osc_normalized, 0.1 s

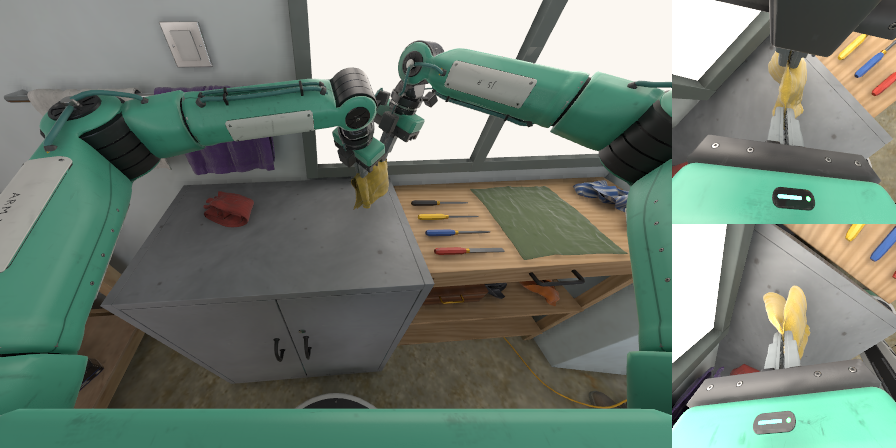R 685 -120 1078, 5 24 -97, -72 -67 -20, 3. L 628 -65 1067, 41 -18 -89, -72 -66 -19, 3. Base. Head 0 45. Camera 138 0 1372, 70 0 -71, 0 -100 0

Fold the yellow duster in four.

[0.031, -0.029, -0.004, 0.042, -0.048, -0.093, 0.92, 0.055, -0.010, -0.001, 0.046, -0.053, -0.085, 0.93, 0.000, 0.000, 0.000, 0.000, 0.000]
